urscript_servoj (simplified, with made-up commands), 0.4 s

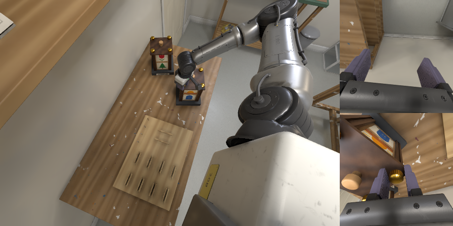R joints 35 86 -71 118 68 -61 48, 319 -461 217, 0 0 -100, 19 98 0, 32. L joints 78 101 -105 122 77 -66 23, 279 518 287, 0 0 -100, 0 100 0, 94. Torso joints 619. Base. Head -62 68. Camera 186 -50 863, 17 -33 -93, -89 -46 0
right: servoj([0.6083, 1.5044, -1.2309, 2.0659, 1.1881, -1.0654, 0.8437])
right: rq_move(168)
left: servoj([1.3594, 1.7655, -1.8324, 2.1319, 1.3439, -1.1550, 0.4093])
left: rq_move(0)
set_torso([0.619])
set_base([0.000, 0.000, 0.0000])
set_head([-1.0879, 1.1949])

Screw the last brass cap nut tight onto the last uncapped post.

right: servoj([0.6012, 1.5055, -1.2244, 2.0663, 1.1878, -1.0614, -0.0877])
